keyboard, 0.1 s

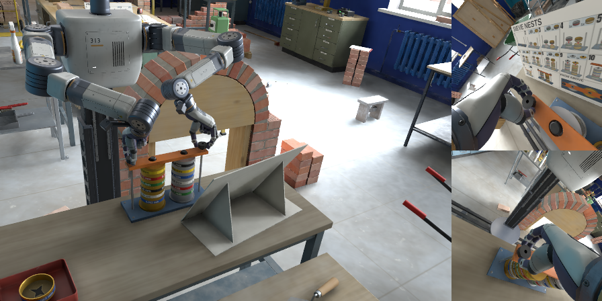R -242 638 1041, 0 100 0, -43 0 90, 26, tips 15 26 124, 24 68 125, 6 66 125, -9 40 61, -21 40 56. L -20 638 1176, 0 100 0, -99 0 -14, 26, tips 15 -25 124, 24 -66 126, 6 -67 125, -10 -41 62, -21 -40 56. Base. Camera 856, 5 49 87, 100 -10 0

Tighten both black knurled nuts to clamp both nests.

R> e13 x14 ring 0 0 -1 little 0 0 -1 L> e13 x15 thumb 1 -1 0
